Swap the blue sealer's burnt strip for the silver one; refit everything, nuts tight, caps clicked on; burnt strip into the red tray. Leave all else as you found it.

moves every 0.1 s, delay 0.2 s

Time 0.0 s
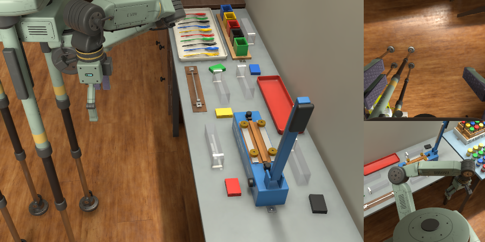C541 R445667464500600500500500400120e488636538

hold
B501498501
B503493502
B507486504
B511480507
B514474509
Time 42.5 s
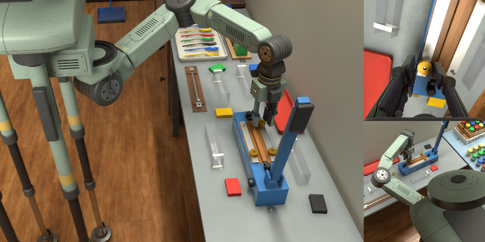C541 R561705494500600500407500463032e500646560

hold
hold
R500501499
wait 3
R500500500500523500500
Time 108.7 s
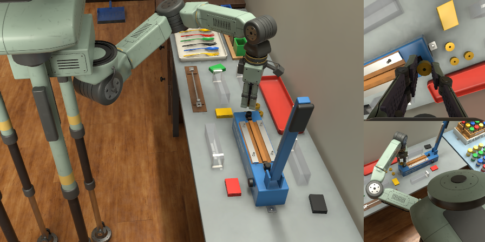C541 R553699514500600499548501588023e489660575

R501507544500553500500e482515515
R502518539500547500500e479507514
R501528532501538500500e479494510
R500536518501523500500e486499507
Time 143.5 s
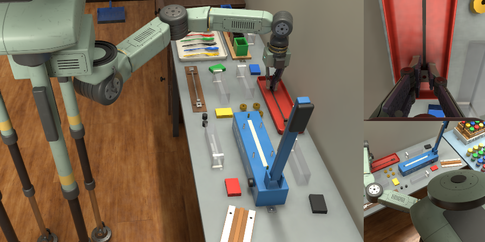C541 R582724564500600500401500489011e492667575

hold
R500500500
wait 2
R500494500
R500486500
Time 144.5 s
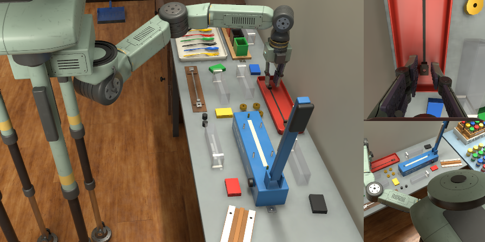C541 R582716565500600500401500489022e492664574

R467475513e471489517
R455488518e458496525
R448496521
R447499521
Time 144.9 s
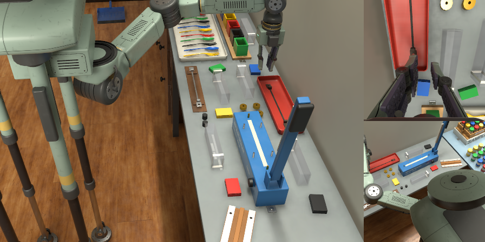C541 R571703568500600500401500489022e485657577

R448501520
R447501520
R447501520
R448501520
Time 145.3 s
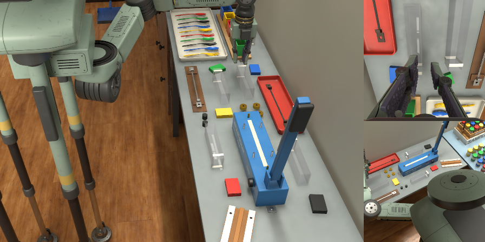C541 R546702578501600500401501489022e457656589

R448501520
R448502520e449507503
R448507520e451512501
R454514518500501501500
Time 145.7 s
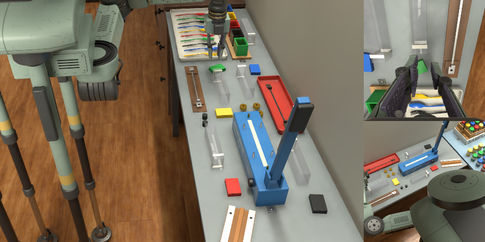C541 R527702586501600500401501489022e441657592

R467525513
R482533507
R493530503
R498520501
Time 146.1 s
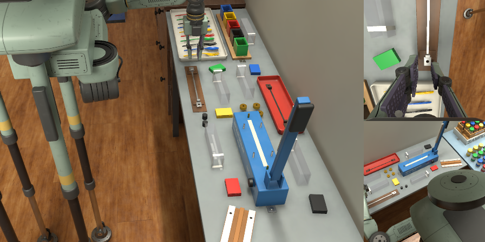C541 R510712593500600500401500490022e420664592

R500508500
R500503500
hold
hold
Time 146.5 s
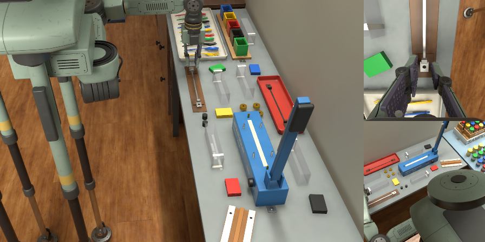C541 R509717593500600500400500490022e419667592

R501502498
R501506496
R501510495
R500511495
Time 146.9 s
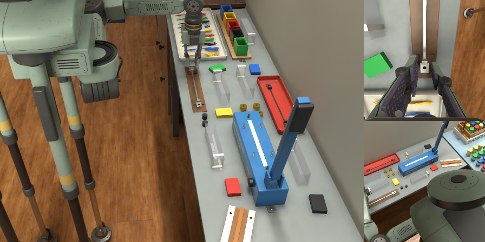C541 R509718592500600500401500490022e420667592

R500511497
R500509499
R500505500
hold
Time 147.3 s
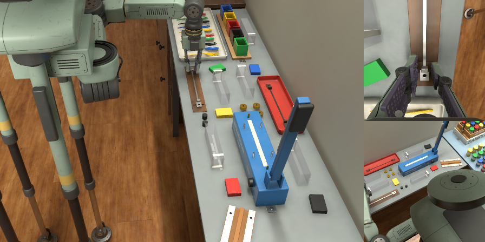C541 R509723591500600500401500490022e419669592

hold
R500500500500500500478
hold
hold
hold
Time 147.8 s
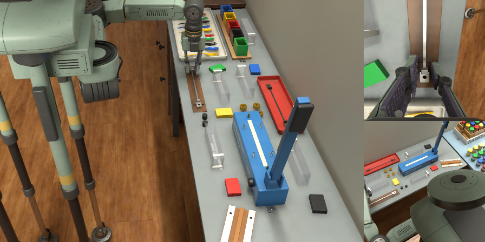C541 R509723591500600500401500490021e419669592

hold
hold
hold
hold
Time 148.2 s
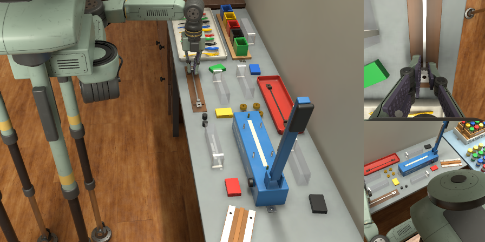C541 R509723591500600500401500490011e419669592

hold
hold
R500495500
R500490500
R500487500
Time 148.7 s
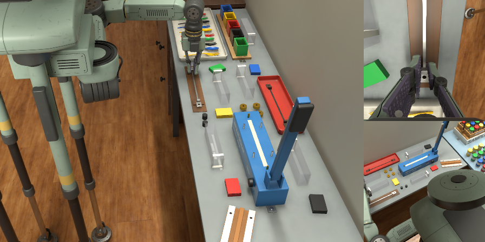C541 R509723591500600500401500490011e419669592

R500489501
R500493500
hold
hold
